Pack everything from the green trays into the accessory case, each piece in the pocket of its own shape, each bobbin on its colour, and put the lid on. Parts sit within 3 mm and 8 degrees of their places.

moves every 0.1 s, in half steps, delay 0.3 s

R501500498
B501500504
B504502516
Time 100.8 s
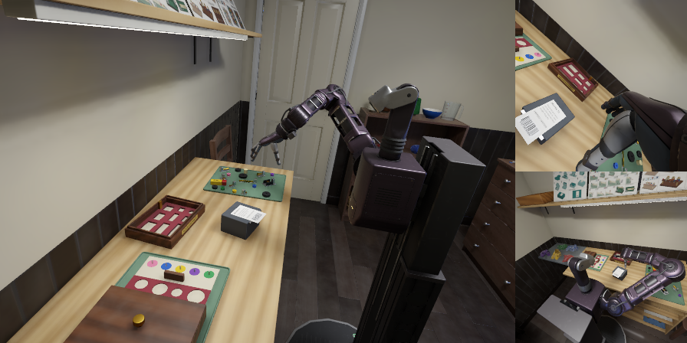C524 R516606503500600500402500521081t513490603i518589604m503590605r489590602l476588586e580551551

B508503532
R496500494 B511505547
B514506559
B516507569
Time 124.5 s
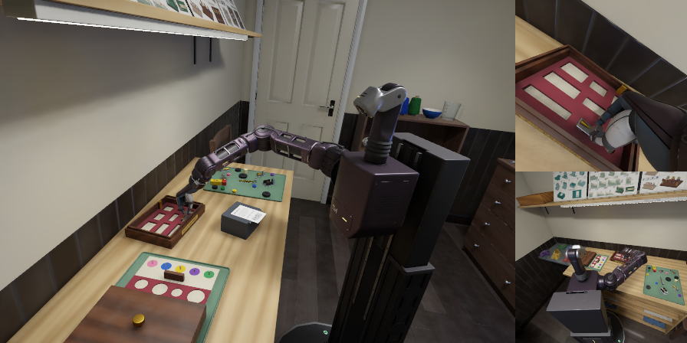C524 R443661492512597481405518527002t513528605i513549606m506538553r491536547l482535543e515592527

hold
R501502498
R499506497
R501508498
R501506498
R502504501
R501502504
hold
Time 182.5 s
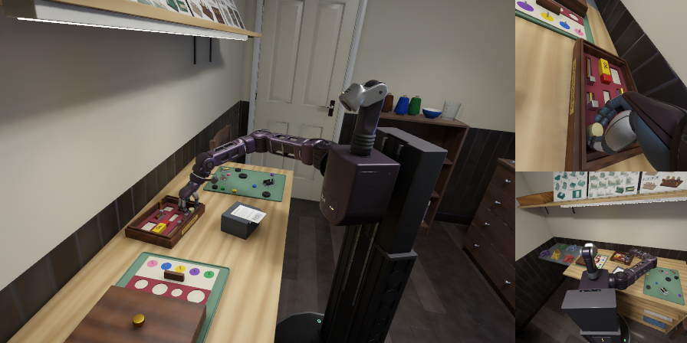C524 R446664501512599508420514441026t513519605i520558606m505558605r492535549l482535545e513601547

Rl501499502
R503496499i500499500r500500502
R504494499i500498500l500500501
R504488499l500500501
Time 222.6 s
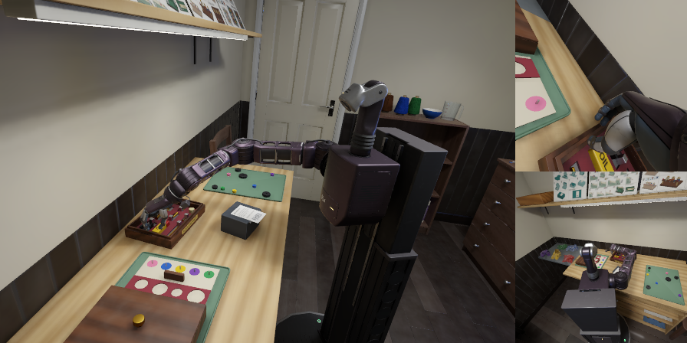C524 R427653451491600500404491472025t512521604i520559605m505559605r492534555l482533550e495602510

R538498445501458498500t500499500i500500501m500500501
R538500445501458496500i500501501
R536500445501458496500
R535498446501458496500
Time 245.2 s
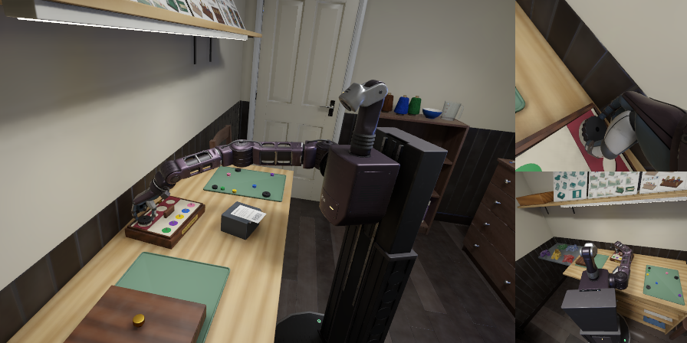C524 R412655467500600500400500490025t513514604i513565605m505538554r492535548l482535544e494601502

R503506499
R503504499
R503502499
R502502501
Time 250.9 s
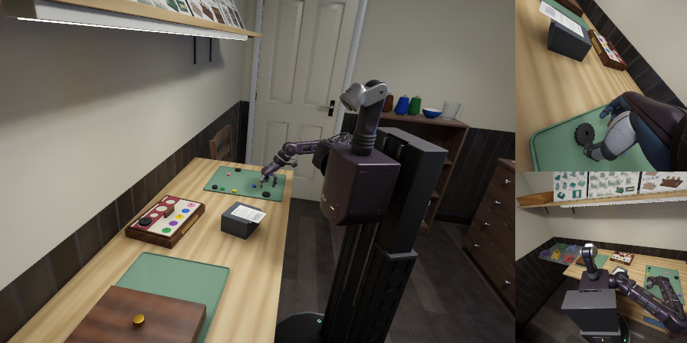C524 R524658553500600500407500464031t513509604i513569605m505537562r492534556l482533550e610603562

R495536496
R495544496t500505500i500495500m500500499r500500499l500500499e487500508
R499538497t500503500i500497500m500500501r499500500e487492508
R501524498t500505500i500496500m500500499r500500499e494488506
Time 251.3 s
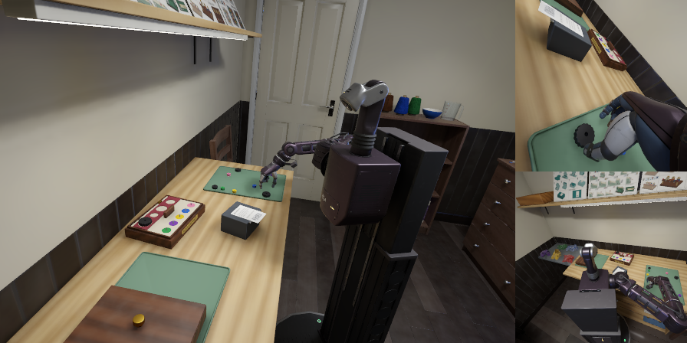C524 R524659553500600500407500464031t513509604i513569605m505537562r492534556l482533550e610603562

Rt500500501i500501500m500500501r500500501
Rt500499500i500501500
Rt500504500i500495500l500500501
Ri500495500
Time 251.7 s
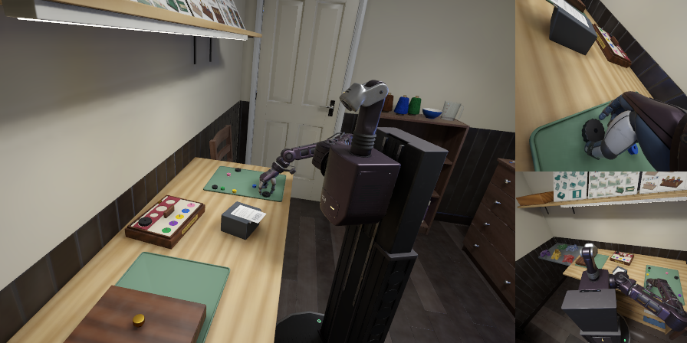C524 R524667553500600500407500464026t513513604i513566605m505537562r491534555l482533550e607602563

Rt500505500i500495500
Rt500501500i500499500r500500499
Rt500504499i500494499m500500499l501500499
Rt500507498i501491498m500500497r500500497l501500498
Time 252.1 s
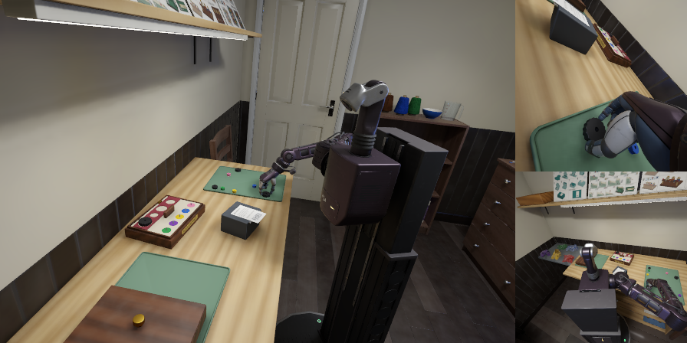C524 R524667553500600500407500464022t513515605i513563606m505537563r492534556l482533550e607602563

R499496497
R499476497t501508499m500500497l500500498
R497450495m500500497r500500498l500500498
R487422489r500500498e504476501
R472406482m500500497r500500498l501500498e489474509
R444420466e454482524
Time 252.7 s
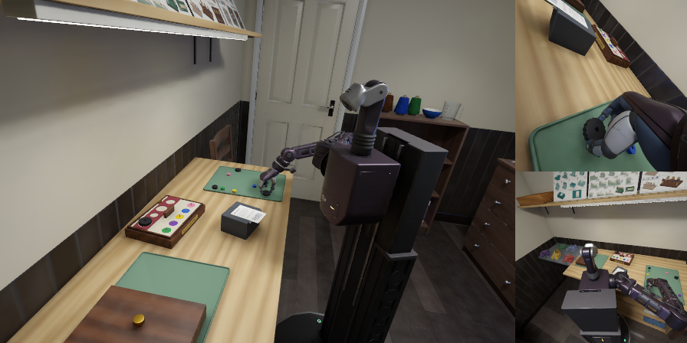C524 R524664553500600500407500464021t513516604i513561605m505537559r492534553l482533548e608601563

R418446449t500508499m500500497r500500498l500500498e418488538
R398472440e387494542
R395488437e378498535
R395496435e371498526
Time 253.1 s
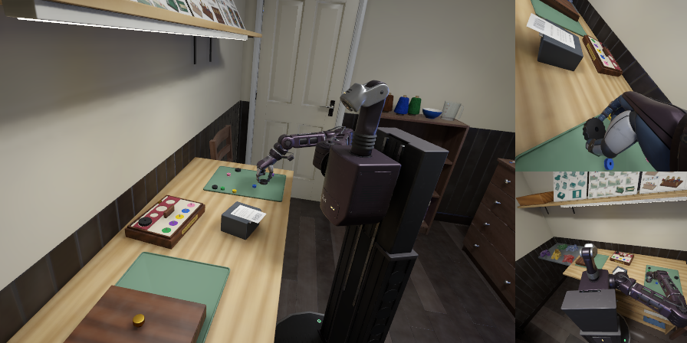C524 R517648549500600500407500464021t513516604i513561605m505537556r492534551l483533546e605597565

R395498435m500501500r500501499l500501499e369500513
R393500434
R395498437
R395500435
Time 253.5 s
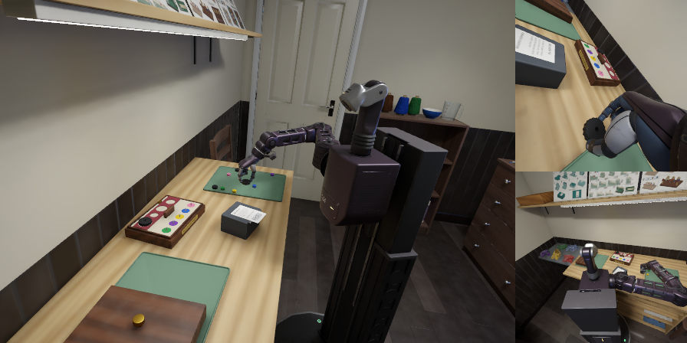C524 R496646537501600500407501464021t513516604i513561605m505537554r492534550l482533545e581596572

R395500435t501508499r499501499l500501500
R397500437
R397500437
R397500437
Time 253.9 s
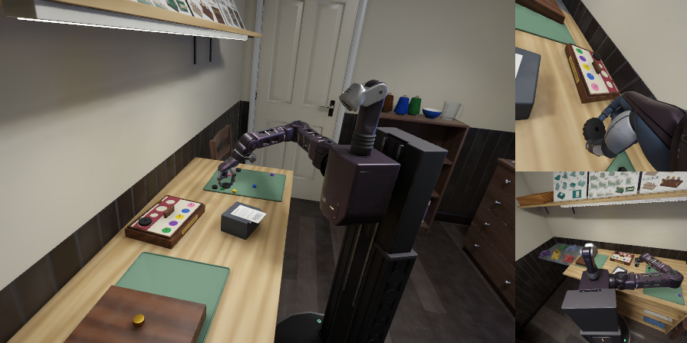C524 R475645525501600500407501464021t513516604i513561605m505538554r492535549l482534544e555595571

R395500437e396496439
R396500439e402494433
R396498439e410496423
R396500439e414502416
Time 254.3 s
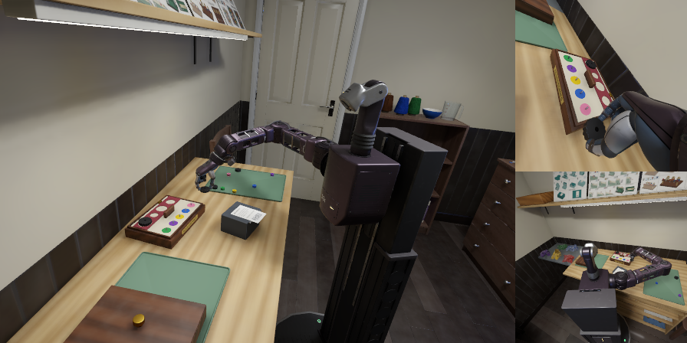C524 R455646512501600500407501464021t513516604i513561605m505538554r491535548l482535544e532595563

R398504440e421506408
R403518444e428514402
R416530450
R443540468
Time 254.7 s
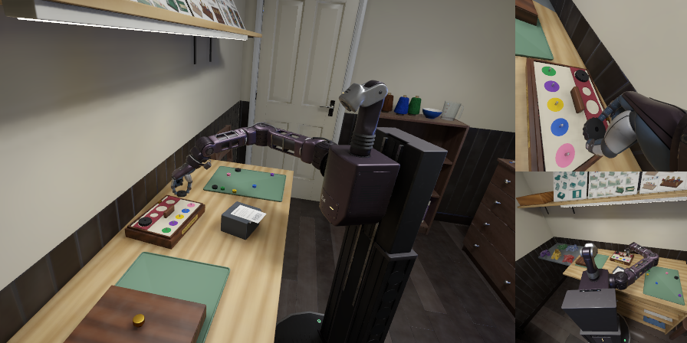C524 R434646500501600500407501464021t513516604i513561605m505538554r491535548l482535544e513595548

R473540487
R494528500
R501514503
R502504501
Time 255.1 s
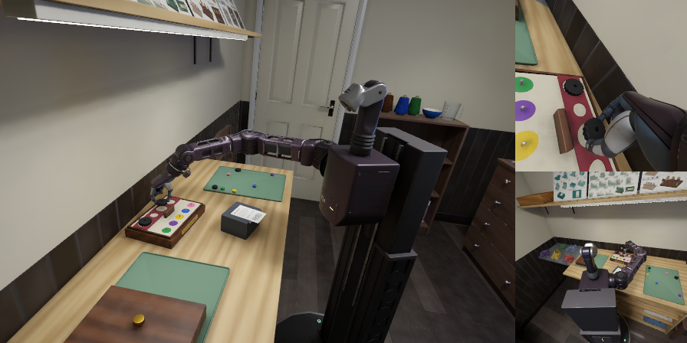C524 R419652491501600500407501464021t513516604i513561605m505538554r491535548l482535544e501598529

R503504499
hold
hold
hold
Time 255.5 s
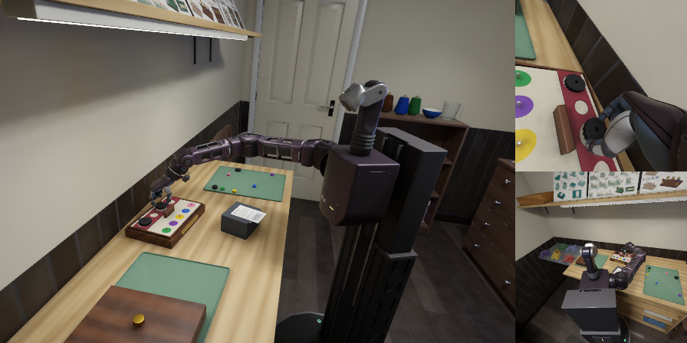C524 R419655492500600500407500464021t513516604i513561605m505538554r491535548l482535544e500601528

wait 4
R506498500
hold
hold
R503496499
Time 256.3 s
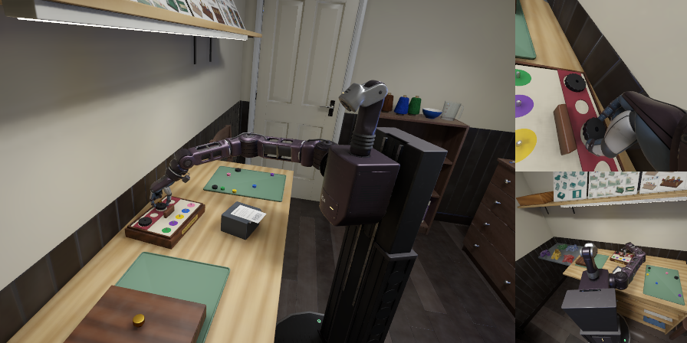C524 R419656492500600500407500464021t513516604i513561605m505538554r491535548l482535544e500601528

hold
hold
R503500499
R502500501
R502502501
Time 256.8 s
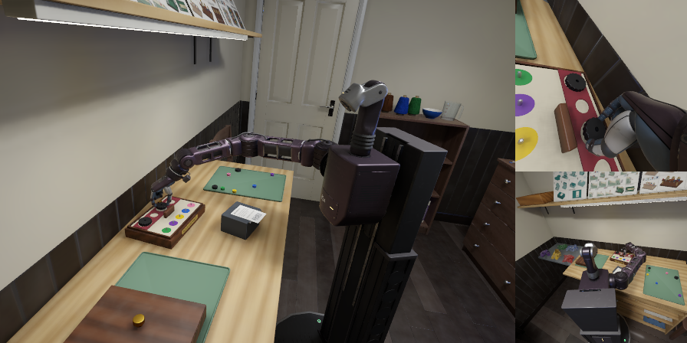C524 R419655492500600500407500464021t513516604i513561605m505538554r491535548l482535544e501601528

R503504499
R503504499
R503504499
R503502499
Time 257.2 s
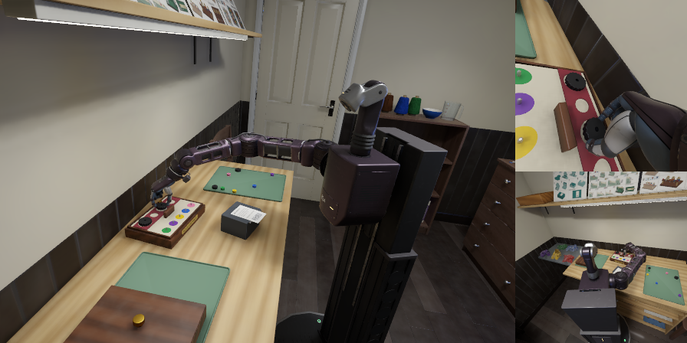C524 R419656492500600500407500464021t513516604i513561605m505538554r491535548l482535544e501601528

R503502499
hold
hold
hold
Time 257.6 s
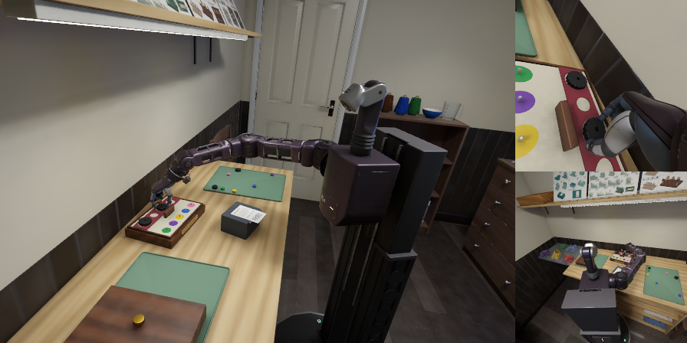C524 R419657492500600500407500464021t513516604i513561605m505538554r491535548l482535544e501601528

Rt500504500i500496500
Rt499500500i500499500
Rt500498500i500502500
Rt500496500i500504500
Ri500504500
Rt500497500m500500501r500500501l500500501
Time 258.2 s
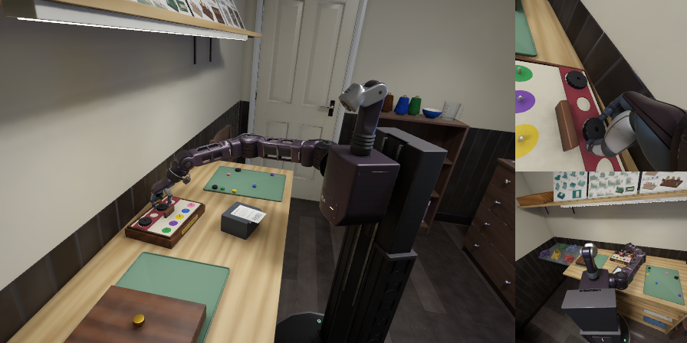C524 R419657492500600500407500464022t513515605i513562605m505538554r491535548l482535544e501602528

Ri500502500m500499504r500498502l500500502
Rm500499506r501498503l500498504
R505488504i500501500m500499506r501498503
R511472512500502500500i500501500r500499503l500500502
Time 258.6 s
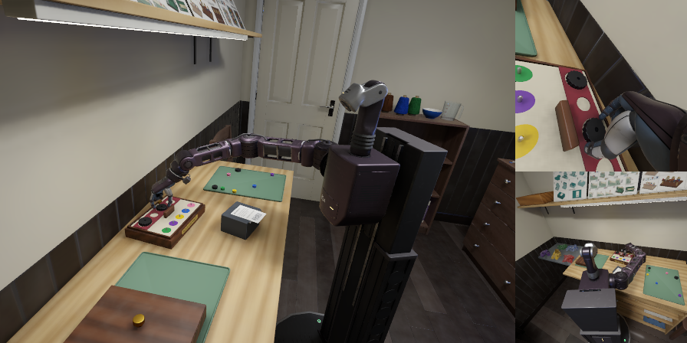C524 R419657492500600500407500464028t512511605i513566605m505538555r491535549l482535544e501602528

R522462535499508502500t500501500m500500502l501500501
R539470566500514500500r500500502l501500501
R551482591500518500500m500500501
R558492602500520500500l500500501e558486583
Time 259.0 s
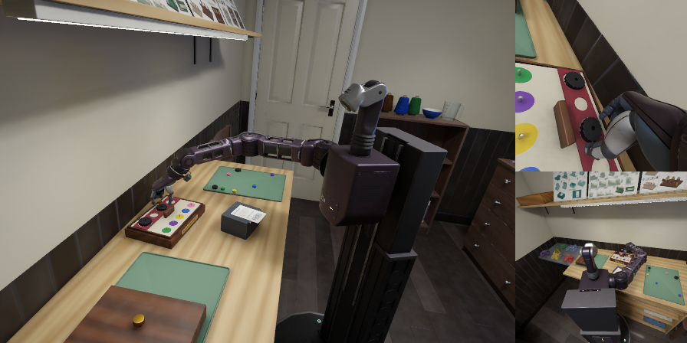C524 R420654494500600500406500465028t512511605i513567605m505536561r492533553l481533548e501600530

R558496604500520500500r500501501l500500501e566484579
R558498602501518498500
R556500601501516498500
R556498601500518500500r500500501
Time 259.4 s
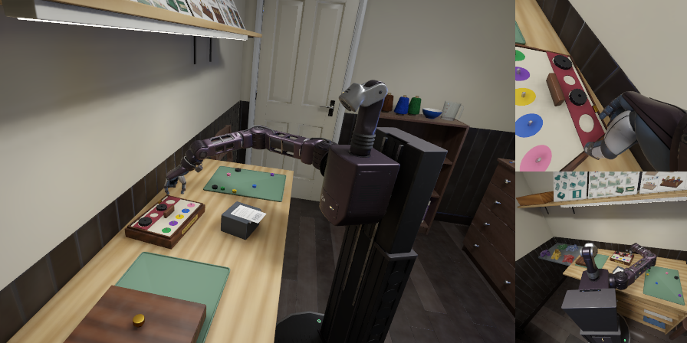C524 R430651512499600500403499477028t513512605i513567605m505536562r492533554l482533549e511597545

R558498604500518500500
R558498604501518498500
R556500603501518498500
R556500601500518500500
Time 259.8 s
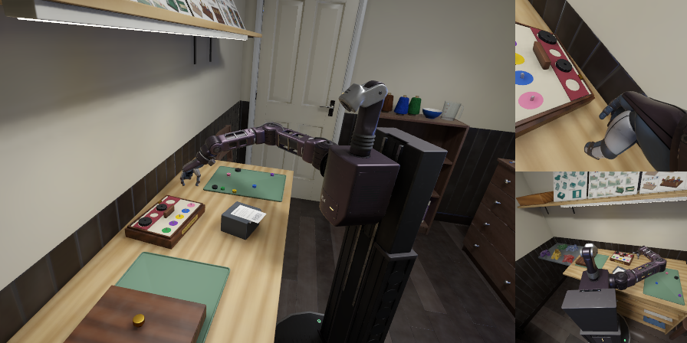C524 R441651533499600500401499489028t513512605i513567605m505536562r492534555l482533550e524596558

R556498601500516500500
R556498601500518500500
R556498601500518500500
R554500601501518498500
